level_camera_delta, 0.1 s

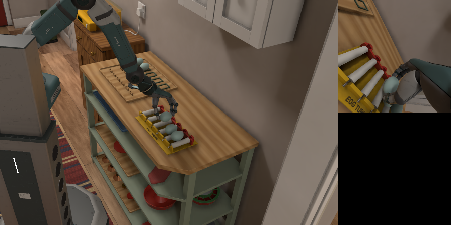R 32 888 1210, 19 93 -30, 85 -1 52, 51, tips 16 14 124, 21 80 125, 4 80 125. Base. Camera 976, 3 59 81, 100 -6 0

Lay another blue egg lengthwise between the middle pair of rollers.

R500502500500500500485t500508499i500495500m500497500 B500500500
